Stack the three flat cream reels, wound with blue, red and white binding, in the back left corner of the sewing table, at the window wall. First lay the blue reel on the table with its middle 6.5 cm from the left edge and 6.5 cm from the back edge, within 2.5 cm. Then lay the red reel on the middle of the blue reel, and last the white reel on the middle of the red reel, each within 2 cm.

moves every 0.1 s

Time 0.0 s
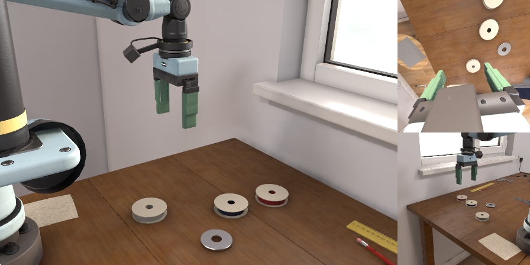C522 R491569438500600500557500418094

hold
R504503498501500499500
R510509495502500497500
R519518491503500495500
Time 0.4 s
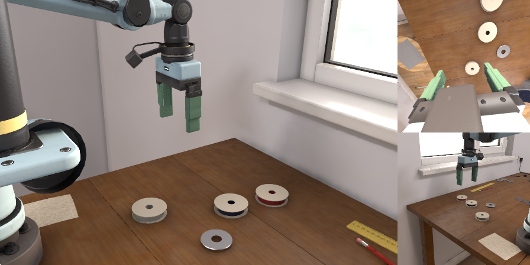C522 R494572437503600502557500418094

R528527488504500494500
R533533484505500493500
R536537483506500492500
R536540483506500491500
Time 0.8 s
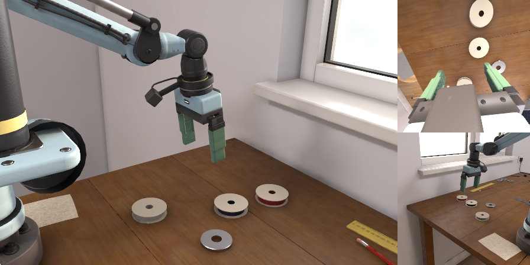C522 R508586430513599510557500418094

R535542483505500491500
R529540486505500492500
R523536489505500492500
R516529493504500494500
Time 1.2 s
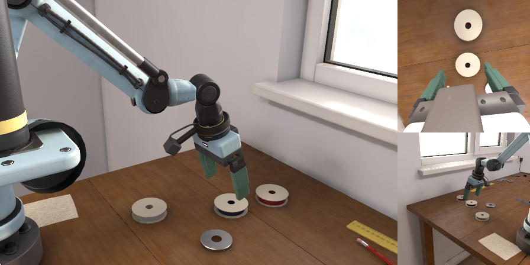C522 R519602425524596517558500418094

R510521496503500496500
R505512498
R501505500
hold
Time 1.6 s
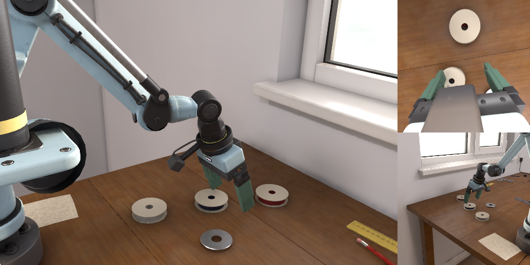C522 R521607424526595519558500418094

hold
hold
hold
R493498503
